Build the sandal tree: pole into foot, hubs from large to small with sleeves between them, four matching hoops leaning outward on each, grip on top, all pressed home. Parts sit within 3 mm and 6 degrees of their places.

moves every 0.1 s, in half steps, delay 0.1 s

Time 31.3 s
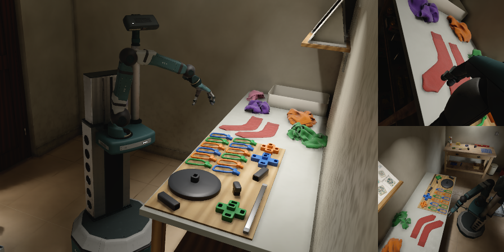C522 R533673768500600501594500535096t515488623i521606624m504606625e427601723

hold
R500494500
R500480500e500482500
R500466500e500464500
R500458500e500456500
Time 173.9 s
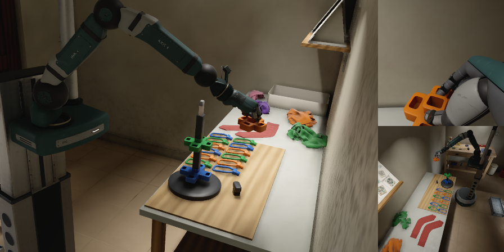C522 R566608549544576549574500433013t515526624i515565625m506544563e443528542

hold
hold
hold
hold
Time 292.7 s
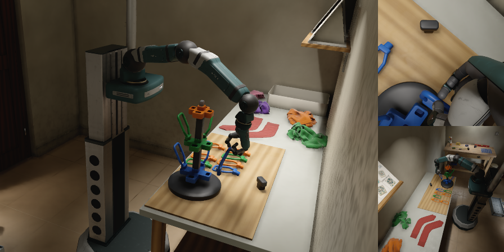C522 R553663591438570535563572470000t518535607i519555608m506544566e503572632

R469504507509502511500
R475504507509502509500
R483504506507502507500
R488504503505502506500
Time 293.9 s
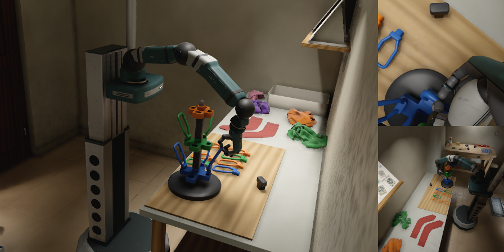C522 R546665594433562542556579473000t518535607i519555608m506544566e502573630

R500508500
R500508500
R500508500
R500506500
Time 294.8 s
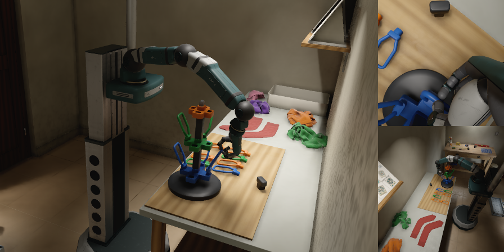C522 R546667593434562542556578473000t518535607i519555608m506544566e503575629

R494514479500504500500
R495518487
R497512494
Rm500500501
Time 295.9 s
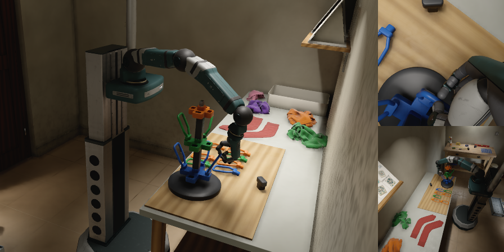C522 R545670590434562543555578472002t517534607i519556608m506544567e502579627

Rt500490501i499512500m500500502
Rt500494500m500500505
Rt499498499i499506500m500500506
Rt500500499m500500505
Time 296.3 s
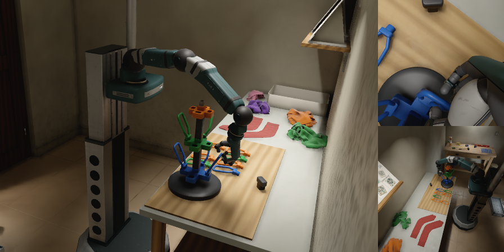C522 R545670590434562543555578472015t517526607i517568608m506544571e502579627

hold
hold
Rm500500501
R502498500498500498500
R511490493491500491500
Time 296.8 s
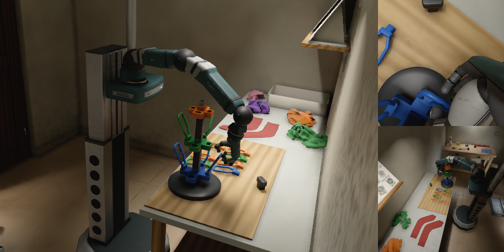C522 R545670590434562543556578472015t517526606i517568608m506544574e502579627

R519480492486496485500
R527476505490478485500
R531478525497458488500
R525492550506442495500
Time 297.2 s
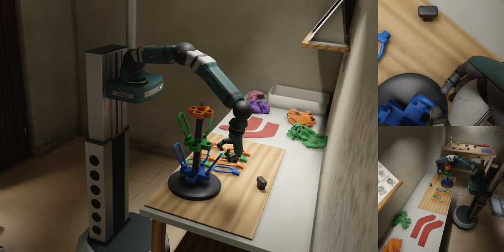C522 R550666589437571531566570474015t517526606i517568608m506544574e503571631

R513506567510436501500
R504518576515434504500
R498526579517432504500
R493532579519432506500
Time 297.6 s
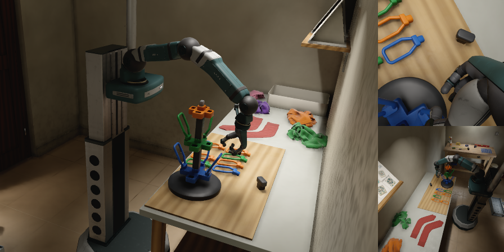C522 R552668603428569504569571514015t517526606i517568608m506544574e508568639

R489534580519434506500
R484538578521434506500
R480540575523434508500
R476544573525436507500
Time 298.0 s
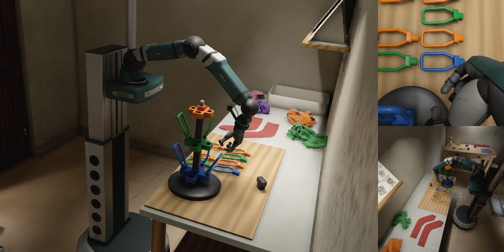C522 R550676620430567477547568555015t517526606i517568608m506544574e513569648

R473544569525436507500
R467542564527436507500
R462544560529436507500
R460544557531438507500
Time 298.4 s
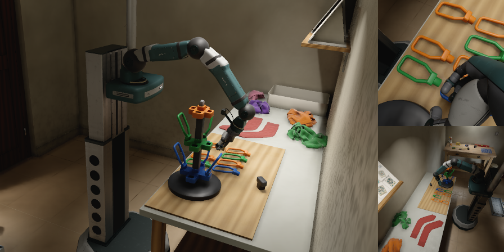C522 R544686635443570458509556582015t517526606i517568608m506544574e517571655

R459542551531438505500
R455540545533440505500
R452538541535440504500
R450536536536440502500
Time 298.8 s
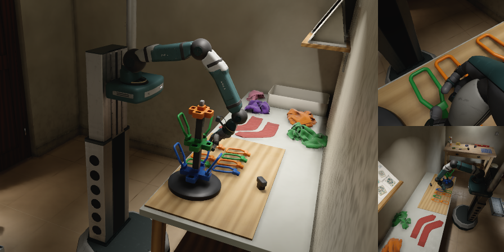C522 R535696646461580454466535588015t517526606i517568608m506544574e520573661

R447532528538442500500
R446530522540444498500
R443526516542444495500
R443522508544448493500
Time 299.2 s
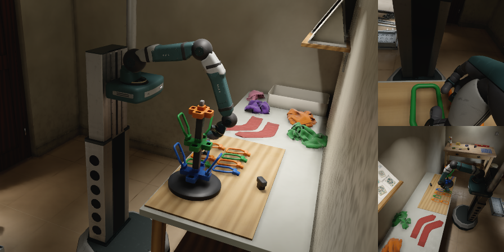C522 R525703653480592466431511571015t517526606i517568608m506544574e520573663

R446520502541452491500
R458520499531466491500
R474518499519480492500
R488510499510490497500
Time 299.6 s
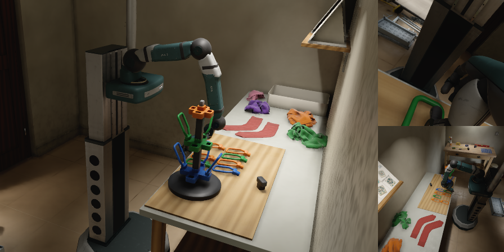C522 R515708654494599488412500548015t517526606i517568608m506544574e519572659

hold
hold
R502514500t500505500i501494500
R502528500
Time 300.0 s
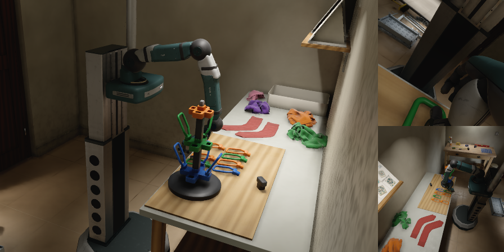C522 R514709654495599490411500545015t517526607i517568608m506544574e519574658

R502528500i501494500
R500520500t500502500i500494500
R500512500i500494500
R500508500t500502500i501494500
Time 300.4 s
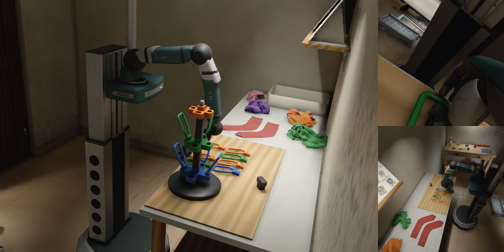C522 R514715654494599490411500546006t517531607i518560608m506544574e520578658

Rt500503500i500499500
Rt500504500
Rt500504500
Rt500504500
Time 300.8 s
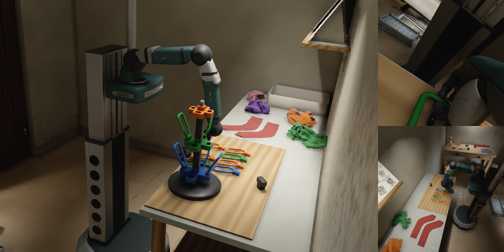C522 R514715654495599490411500546000t517535607i518558608m506544574e520579658

Rt501500499i501497499m500500499
Rt501501498i501495498m500500497
hold
Rt500503498i500496498m500500497
Rm500500497
R500498500498500498500t500504499m500500497
R498484500495500489500m500500497
